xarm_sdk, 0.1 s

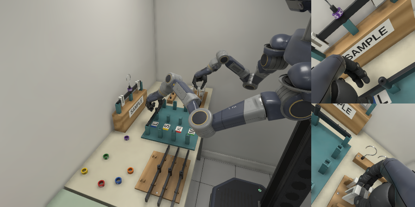R 444 -273 154, 0 1 -100, 100 1 0, 13, tips 15 33 124, 24 61 126, 7 61 125, -10 40 60, -21 41 54. L 651 3 112, 0 -1 -100, -100 -1 0, 22, tips 15 -28 124, 24 -65 125, 6 -65 125, -10 -41 62, -22 -40 56. Base. Camera 309 826 698, 32 -79 -52, -93 -36 -3
right.set_servo_cartesian([443.7, -272.8, 153.7, -180.0, -0.5, 90.4])
right.set_gripper_position(112)
right.move_thumb(15.1, 33.3, 124.3)
right.move_index(23.5, 61.0, 125.6)
right.move_middle(6.7, 61.1, 125.4)
right.move_ring(-9.7, 39.9, 60.4)
right.move_little(-21.2, 40.5, 54.1)
left.set_servo_cartesian([650.7, 3.1, 112.2, -179.7, -0.7, -89.5])
left.set_gripper_position(192)
left.move_thumb(14.6, -28.3, 124.5)
left.move_index(23.7, -64.8, 125.5)
left.move_middle(5.9, -65.1, 125.5)
left.move_ring(-9.9, -41.1, 62.3)
left.move_little(-21.8, -39.7, 55.8)
base.move(0.0, 0.0, 0.0)

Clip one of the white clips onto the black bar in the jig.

right.set_servo_cartesian([470.5, -229.5, 162.0, -180.0, -0.5, 90.3])
right.set_gripper_position(5)
right.move_thumb(17.1, 52.9, 117.5)
right.move_index(22.3, 51.1, 122.4)
right.move_middle(5.5, 51.5, 121.5)
right.move_ring(-9.8, 40.5, 58.6)
right.move_little(-21.1, 40.5, 53.1)
left.set_servo_cartesian([638.3, 36.4, 118.4, -180.2, -0.5, -89.7])
left.set_gripper_position(195)
left.move_thumb(14.6, -27.7, 124.4)
left.move_index(23.7, -65.4, 125.5)
left.move_middle(5.9, -65.2, 125.4)
left.move_ring(-9.9, -41.1, 64.3)
left.move_little(-21.7, -40.0, 57.0)
